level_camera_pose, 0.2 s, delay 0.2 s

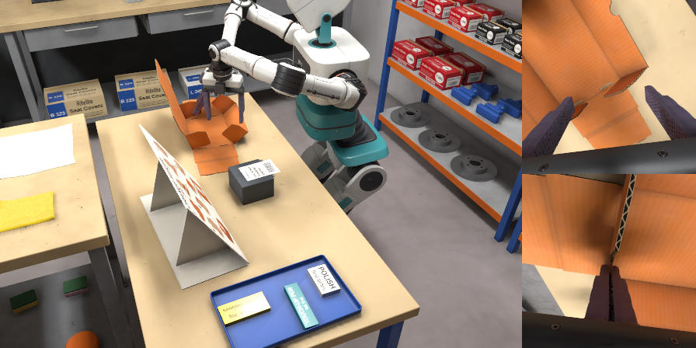R -272 956 1695, -50 86 -12, 24 0 -97, 2. L -138 869 1493, -1 100 6, 98 2 -18, 107. Base. Camera 1790, -1 60 80, 100 1 0
R432739674450586488524500403002 L465717623499600506598502482107 B500500500

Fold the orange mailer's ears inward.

R432740674451587488524500403003 L465717623492600498597508522109
